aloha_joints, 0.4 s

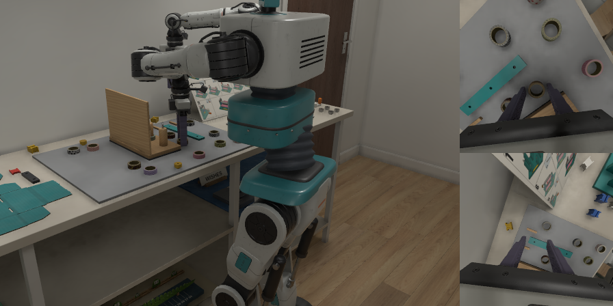R joints 102 27 -111 54 -72 84 112, 610 -260 977, 0 0 -100, -100 -4 0, 56. L joints 80 -7 -101 65 85 -76 121, 452 -91 824, 0 -1 -100, -74 68 0, 57. Torso joints 385. Base. Camera -456 1039 1359, 49 -79 -38, -85 -53 2
[1.397, -0.120, -1.770, 1.135, 1.488, -1.333, 2.109, 0.44, 1.779, 0.470, -1.937, 0.943, -1.262, 1.468, 1.949, 0.43, 0.385, 0.000, 0.000, 0.000]

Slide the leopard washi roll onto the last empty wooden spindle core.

[1.395, -0.121, -1.770, 1.133, 1.487, -1.332, 2.108, 0.29, 1.779, 0.470, -1.937, 0.943, -1.262, 1.468, 1.949, 0.43, 0.385, 0.000, 0.000, 0.000]
